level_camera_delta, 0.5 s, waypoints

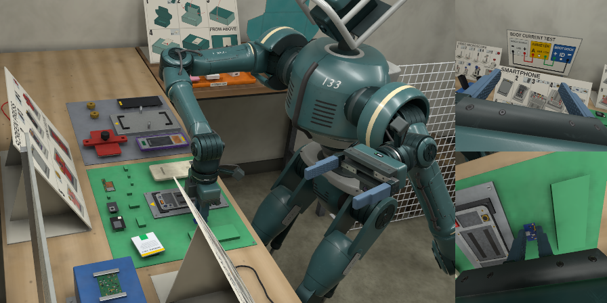R 14 850 1080, 0 100 0, 37 0 -93, 20. L 234 506 756, -83 11 -55, -53 13 83, 110. Base. Camera 862, 5 51 86, 100 -10 0

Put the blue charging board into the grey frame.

R501475505500521500495
